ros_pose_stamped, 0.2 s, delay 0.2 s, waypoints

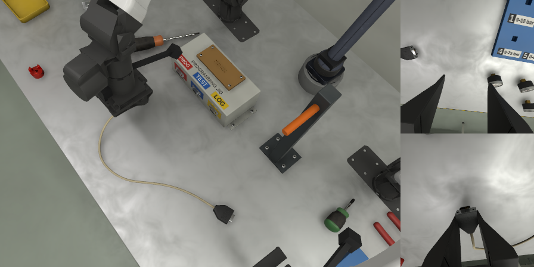R 409 -195 837, 11 2 -99, -12 99 1, 32. L 397 293 914, 0 -1 -100, 0 100 -1, 75. Camera 506 161 1487, -23 -28 -93, -82 57 3
right_pose: {position: {x: 0.4086, y: -0.1945, z: 0.8368}, orientation: {x: -0.061, y: 0.996, z: 0.008, w: 0.057}}
right_gripper: {position: 0.0320}
left_pose: {position: {x: 0.3968, y: 0.2933, z: 0.9139}, orientation: {x: 0.002, y: 1.000, z: -0.003, w: 0.000}}
left_gripper: {position: 0.0750}

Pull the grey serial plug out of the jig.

right_pose: {position: {x: 0.3906, y: -0.2009, z: 0.8178}, orientation: {x: -0.077, y: 0.997, z: 0.000, w: -0.010}}
right_gripper: {position: 0.0221}
